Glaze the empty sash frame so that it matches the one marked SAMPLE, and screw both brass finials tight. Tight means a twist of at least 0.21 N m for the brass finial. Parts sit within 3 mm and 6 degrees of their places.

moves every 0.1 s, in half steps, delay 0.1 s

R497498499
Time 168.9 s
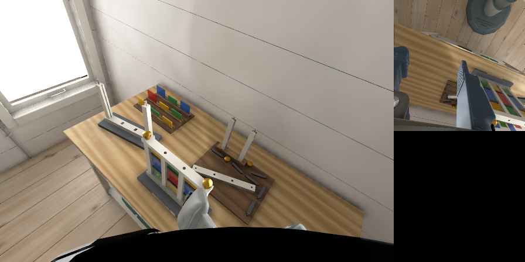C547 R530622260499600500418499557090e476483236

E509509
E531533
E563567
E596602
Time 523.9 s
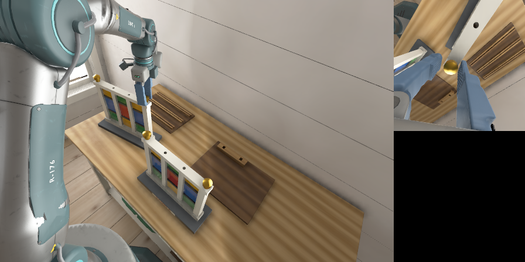C547 R462623409500600499510501600038e450524321

R483496490500376498500
R484496486501376498500
R487498482500376500500
R492498480500374500500
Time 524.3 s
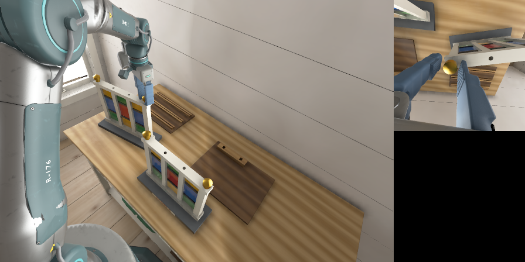C547 R458623408501600500429500570038e448523319

R496498479499374498500
R499496479499376498500
R503496477498376500500
R508498479498376500500
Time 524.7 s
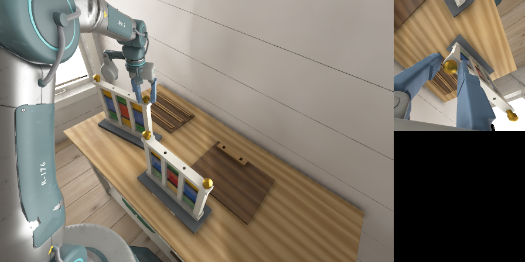C547 R457623404501600500401501490038e448521316

R513498481500374500500
R514498485501374498500
R517496488500376497500
R518496491499376498500
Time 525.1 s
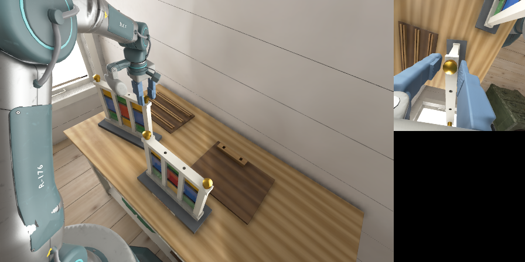C547 R459623401500600500445500416038e448519314

R519498495499376498500
R520498499500374498500
R520498504500374498500
R517496507500376500500
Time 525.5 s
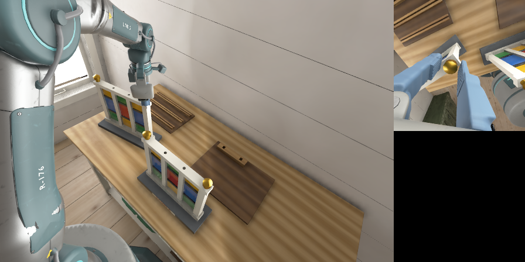C547 R463623400500600500529500404038e450519314

R511496513500376500494
R503496511501406499500
R496498505500452497462
R496498500
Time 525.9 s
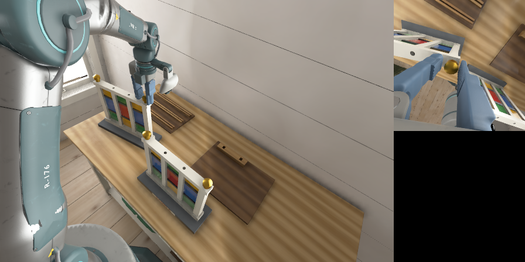C547 R465623403499600500590500456032e451521316

hold
hold
R498498496501502502500
R497498493501532502500
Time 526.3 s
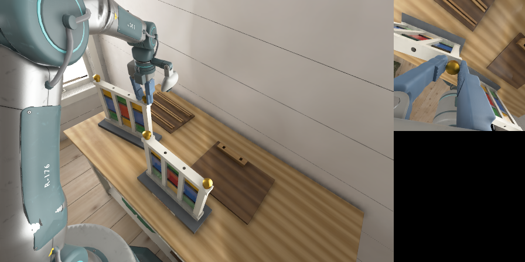C547 R465623403501600500592499461027e451521316

R493498490501578502500
R489498488501612502500
R487498490501624502500
R487498491500626503500
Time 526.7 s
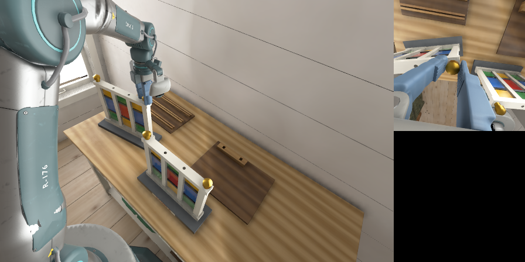C547 R464623402501600500557500418027e450520315

R485498494501626503500
R486498498501626502500
R486498501502626502500
R489498504502626502500
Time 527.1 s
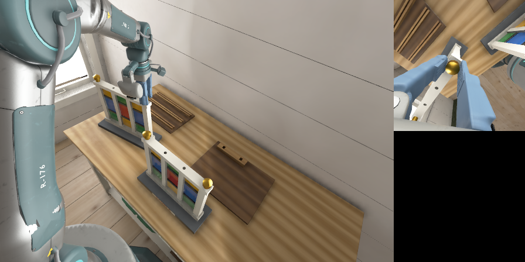C547 R461623401501600499472499404027e449520315

R490498506503624501500
R493498507504624502500
R495498509504624501500
R499498511502626501500
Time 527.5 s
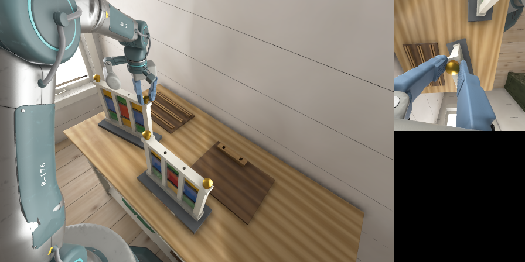C547 R459623403501600499408500460027e448521316

R501498511502626501500
R503498510502626502500
R507498509502624502500
R509498507503624501500
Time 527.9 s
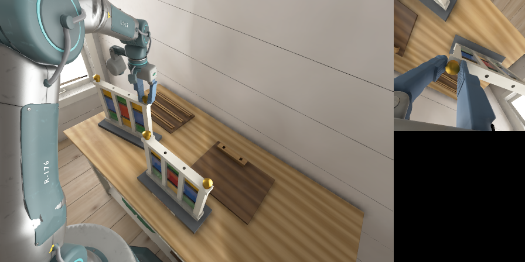C547 R459623406500600499411501546027e448522318

R512498504503626501500
R513498501501626501500
R514498499502626501500
R514498496502624501500
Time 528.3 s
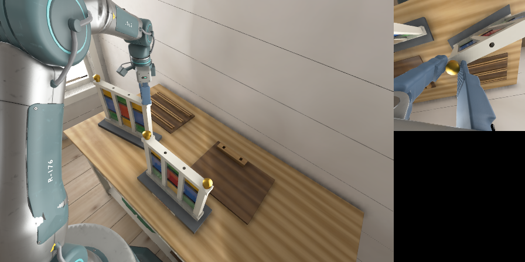C547 R461623408500600499479501598027e449523320

R513498493502624500500
R513498490502624500500
R511498488502626499500
R509498485502626499500
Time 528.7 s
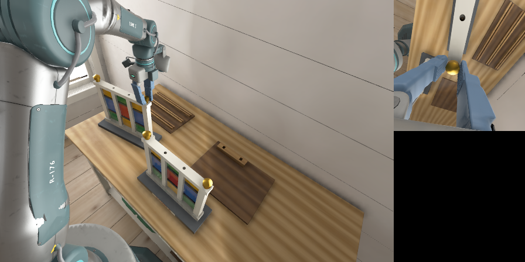C547 R464623407499600499562501578027e451523320

R506498483501624499500
R504498486501594498500
R502498490501548498500
hold
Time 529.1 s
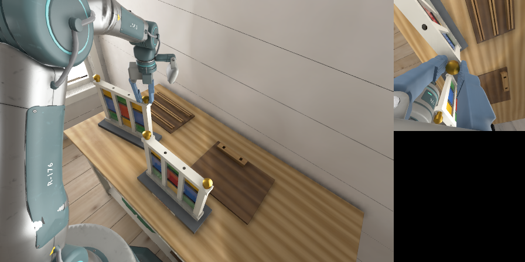C547 R465623405499600500599501515027e451522318

hold
R499498496500498498511
hold
hold
hold
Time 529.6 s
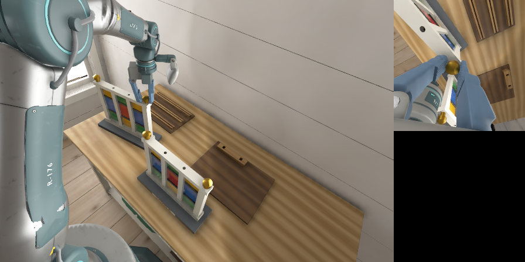C547 R465623405499600500599501513030e451522318

hold
R500498502500468500500
R503498508500420500500
R499498514500386500500
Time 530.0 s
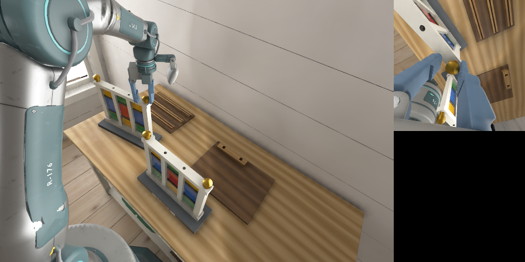C547 R465623405500600500598500520038e451522318

R494498515500376500500
R486496510500374500500
R483496505500374500500
R482496501502374499500
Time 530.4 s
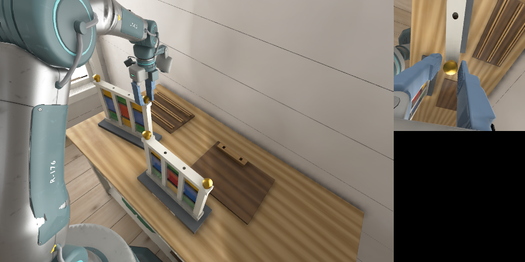C547 R464624408500600499551501586038e451524321

R483498499502376499500
R481496494500376500500
R483496490500376500500
R484496486500376500500
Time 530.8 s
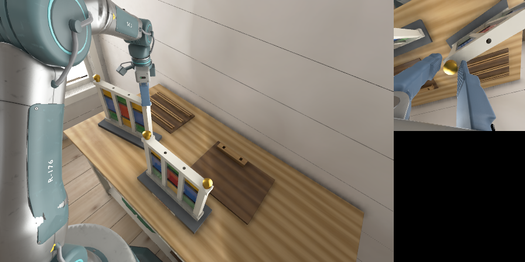C547 R460624409500600500466500594038e449524320

R487498482500376500500
R492498480500374500500
R496498479500374500500
R499496479499374498500
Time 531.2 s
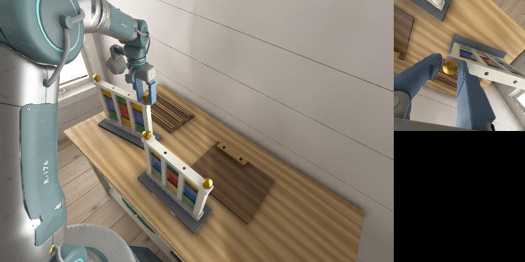C547 R457624406500600500406500533038e448522318

R503496477500376498500
R506498479498376498500
R511498480498376499500
R514498485498374499500
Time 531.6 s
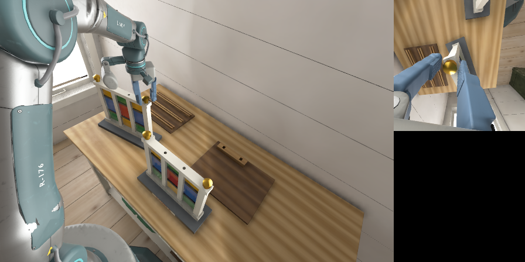C547 R458623402501600500414501448038e448520315

R518496490500376500500
R521496491500376500500
R521498494499376498500
R518498499500374498500
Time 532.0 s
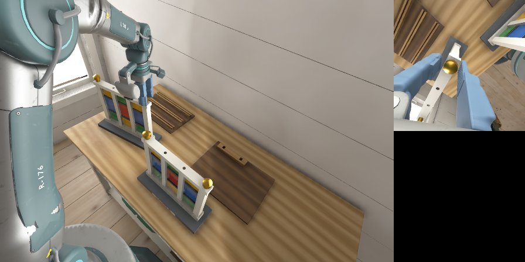C547 R461623400500600500485500401038e449519314

R518498503500374498500
R517496507501376498500
R512496511501376498495
R503496511500406500500
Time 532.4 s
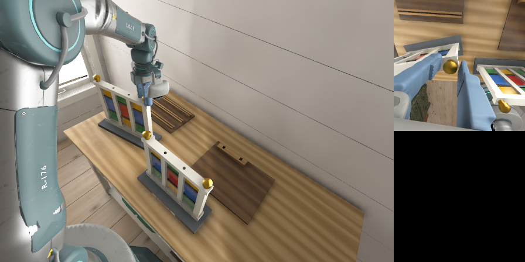C547 R465623401500600500567500426038e451520315

R497498507500452500463
R496498500
hold
hold
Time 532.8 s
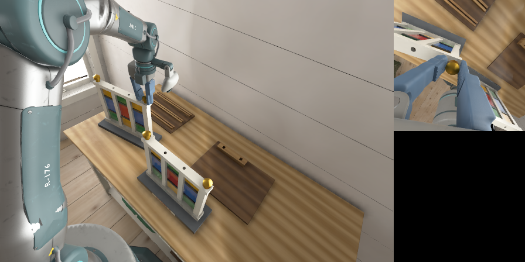C547 R465623403500600500592500461027e451521316

hold
R498498494500532500500
R493498490501578502500
R489498488501614502500
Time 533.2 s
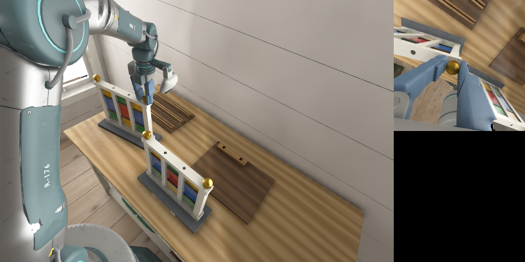C547 R464623403500600500585500448027e451521316

R487498490501624502500
R487498491500624503500
R487498495501624503500
R486498498501626502500
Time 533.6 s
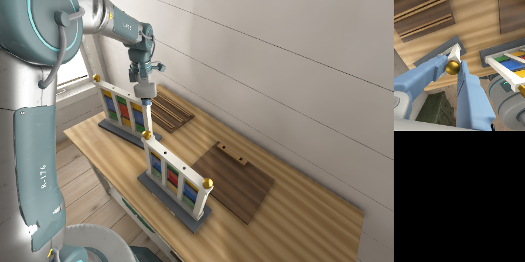C547 R462624401501600500516500401027e450520315

R486498501502626502500
R489498504502624502500
R490498506501624502500
R493498507502624503500
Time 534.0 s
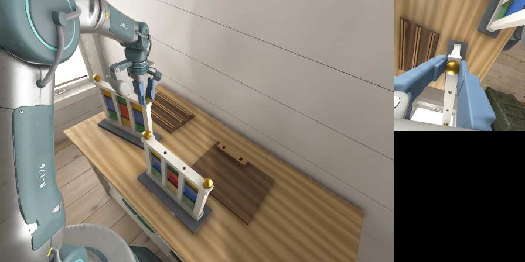C547 R459624402501600499434500425027e448520315

R495498509503626503500
R499498511502626501500
R501498509501626502500
R503498508502624502500
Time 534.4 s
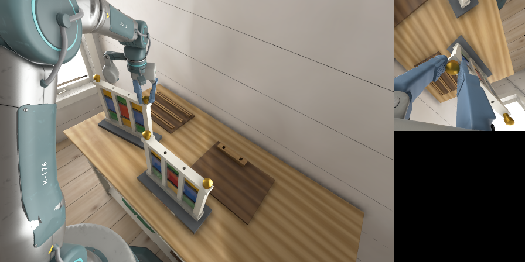C547 R458624405501600499400501504027e448521317

R507498507502624502500
R508498505503626501500
R512498504501626502500
R513498501501626501500
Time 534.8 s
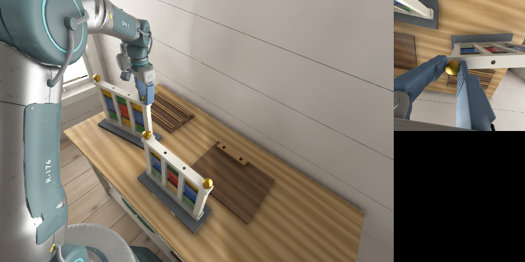C547 R460624407501600499439501580027e449523319

R513498498503624502500
R514498496504624501500
R513498493502626500500
R513498490502626500500
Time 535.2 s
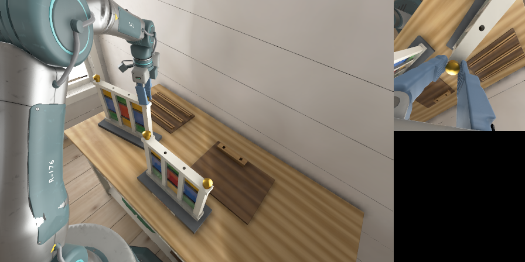C547 R462624408499600499523501597027e450523320

R511498488502624499500
R508498486502624499500
R506498483501624499500
R502498485500596500500
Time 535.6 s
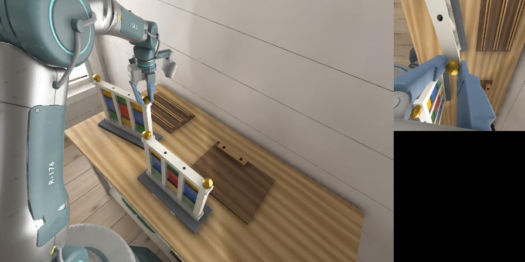C547 R465624406499600500590501544027e451523319

R501498492500548500500
hold
R499498496
hold
R499498496500500500511
hold
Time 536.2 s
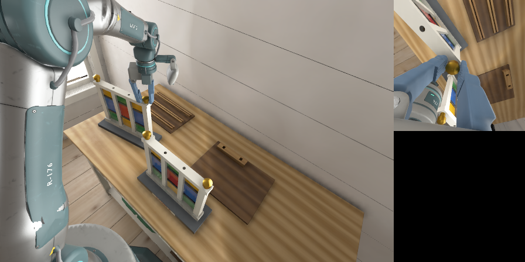C547 R465624405499600500599501514027e451522318

hold
hold
R498498498500488500500
R501496504500450500500
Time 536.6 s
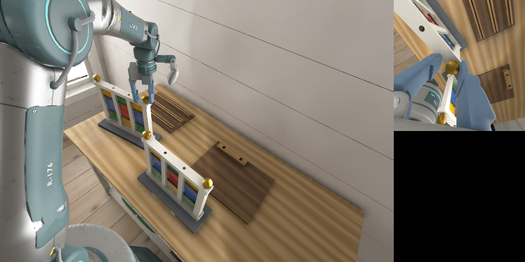C547 R465624405500600500599500513038e451522318

R502496511500412498500
R498496514501390498500
R492498512500386500500
R488498509500388500500
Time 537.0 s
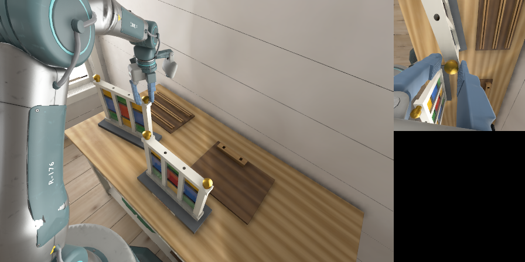C547 R465624407500600500580500560038e451523319

R486498505500388500500
R483496503500388500500
R483496499500388500500
R483496494500388500500
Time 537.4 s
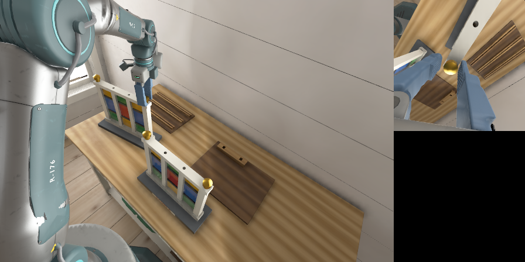C547 R462624409500600499513501599038e450524321

R485498491502388500500
R487496488500388500500
R488496485500388500500
R490498484500388500500
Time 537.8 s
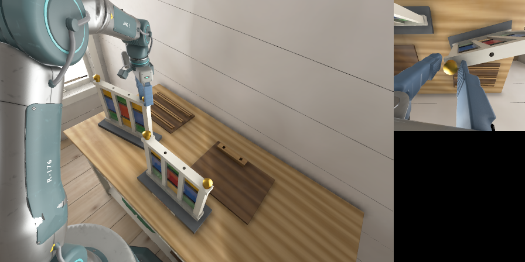C547 R459624408500600500438500579038e449523320

R493498482500388500500
R496498480500388500500
R500496479500388500500
R504496481500388498500
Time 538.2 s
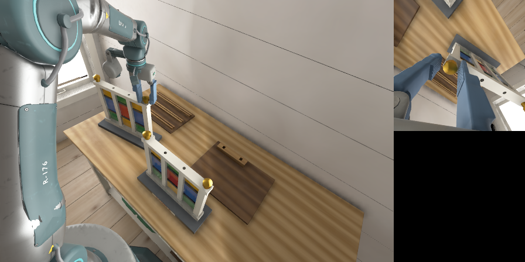C547 R457624405500600500401500511038e448521317

R509498485498398498494
R509498492498436499500
R508498497500476500462
hold
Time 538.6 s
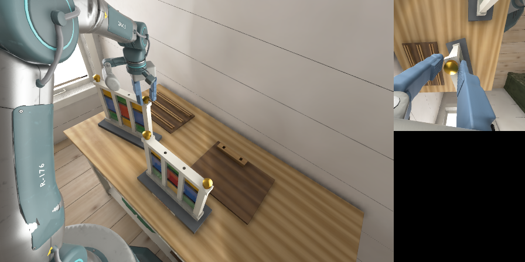C547 R458624402500600500415500447032e448520316

R502496497
hold
hold
hold
R500496500500534500500
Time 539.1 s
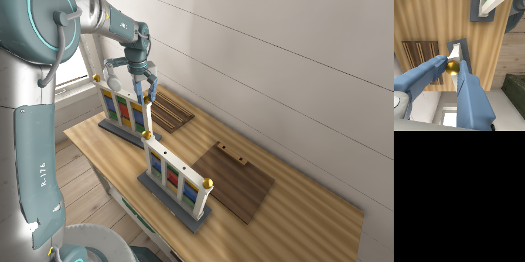C547 R459624403500600500416500446027e448520316

R498496503500566500500
R499496506500584500500
R500496506500584500500
R501496504500584500500
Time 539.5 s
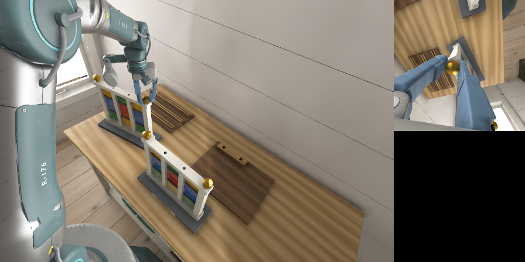C547 R458624404500600500402500480027e448521317

R502496504502584500500
R504496504502584502500
R505496503500584502500
R505496502501584502500
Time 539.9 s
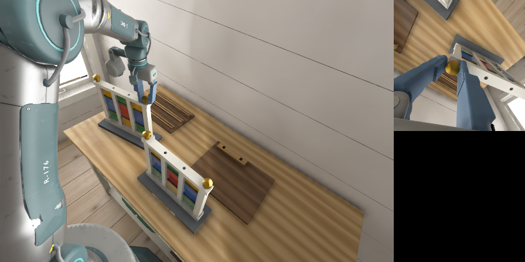C547 R459624406501600500408501538027e448522318

R507496503501584502500
R508496501501584502500
R508496500501584501500
R508496498502584501500
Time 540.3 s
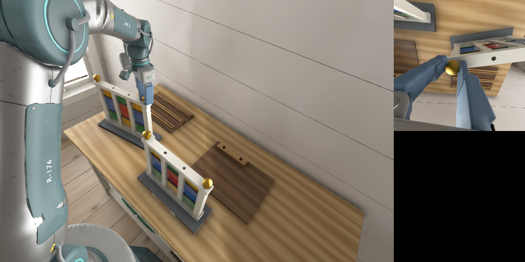C547 R460624407500600499445501583027e449523320

R510496498502586501500
R510496495502586501500
R509496493502584500500
R508496492502584500500
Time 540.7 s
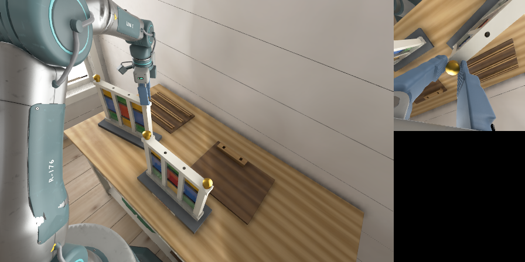C547 R462624408500600499502501600027e450524320

R509496492502584500500
R508496491503584501500
R498498496500490500500
R494498499
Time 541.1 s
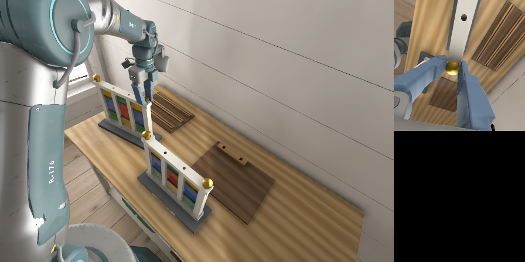C547 R464624407500600500556501583027e451523319

hold
hold
hold
hold
R498496496501508502500
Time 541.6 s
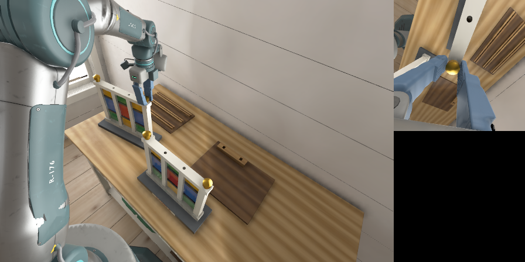C547 R463624407500600499541501591027e450524320

R499496494501516502500
R499496494501520502500
R499496494502522499500
R499496494502522499500
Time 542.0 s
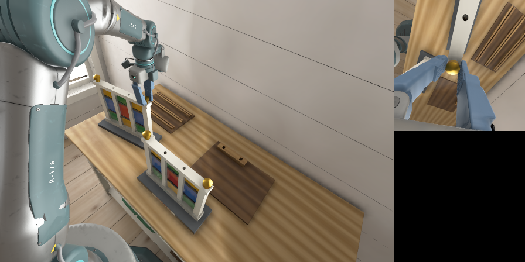C547 R463624407500600499550501587027e450523320

R499496494502520499500
R499496496501514502500
hold
R498496497
